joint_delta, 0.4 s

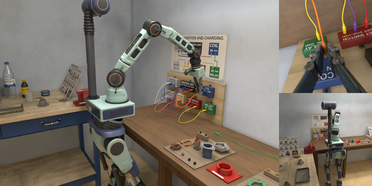R joints 32 31 23 93 -12 43 -5, 609 -135 228, 27 -1 -96, 0 100 -1, 11. Torso joints 406. Base. Camera -521 -1186 599, 50 83 -25, 86 -52 0

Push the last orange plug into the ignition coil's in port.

R483529492456493513506495 B500500500
